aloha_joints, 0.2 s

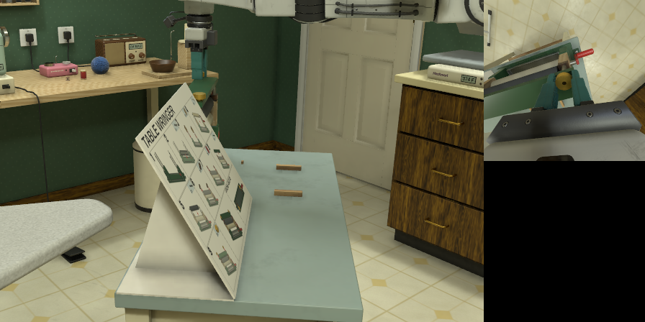R joints -25 86 74 26 -74 -94 161, 1010 101 224, 0 0 -100, 33 -94 0, 27. Torso joints 450. Base. Camera 76 1376 517, 50 -80 -32, -84 -53 2
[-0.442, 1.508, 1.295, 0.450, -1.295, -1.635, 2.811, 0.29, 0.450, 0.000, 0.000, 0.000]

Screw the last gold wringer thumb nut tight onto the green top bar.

[-0.441, 1.509, 1.297, 0.447, -1.293, -1.637, 2.813, 0.40, 0.450, 0.000, 0.000, 0.000]
